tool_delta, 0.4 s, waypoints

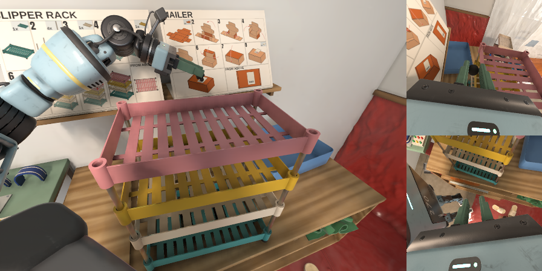R 228 178 36, -42 82 39, 68 0 73, 24. L -13 132 494, 91 40 12, 13 0 -99, 23. Base. Head 27 36. Camera 636, 0 59 81, 100 0 0

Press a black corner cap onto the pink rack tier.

R500500500 L535514574508481496477 B500500500 E500500
